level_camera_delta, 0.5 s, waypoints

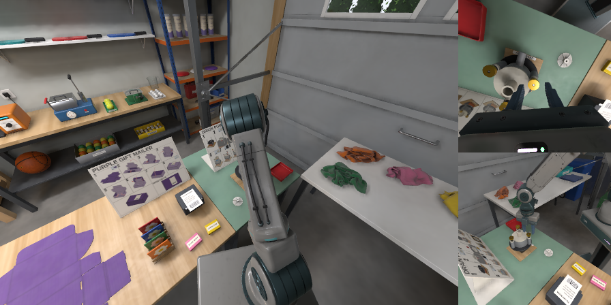R 89 642 581, 0 100 -1, -46 -1 -89, 42. Base. Camera 821, 0 68 73, 100 0 0

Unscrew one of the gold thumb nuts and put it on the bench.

R501526500501502500460 B500500500
